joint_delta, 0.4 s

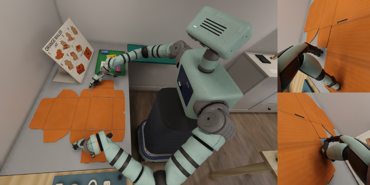R joints 44 51 -36 87 68 -45 15, 619 -228 752, 19 11 -98, 84 49 22, 0, tips 27 65 79, 23 96 101, 5 34 54. L joints 48 43 -30 90 60 -82 27, 614 236 772, 7 26 -96, -87 49 7, 81, tips 13 10 103, 16 -90 104, 1 -91 105. Torso joints 175. Base. Camera 454 410 1486, -16 -61 -78, -99 7 14

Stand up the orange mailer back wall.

R500501499518488482526500t501500500i502496501m500500500 L502497495510508478516500i503502501m504501501 T499 B500500500
